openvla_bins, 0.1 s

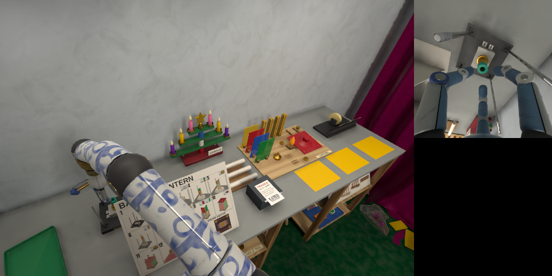R -399 228 832, 0 75 66, -33 -62 71, 40, tips 0 -28 146, 25 15 146, -24 14 147. Base. Camera 858, 0 -76 -65

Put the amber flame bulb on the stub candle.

136 114 121 127 124 125 68 128 128 128 128 128 128 128 128 128 128 128 128
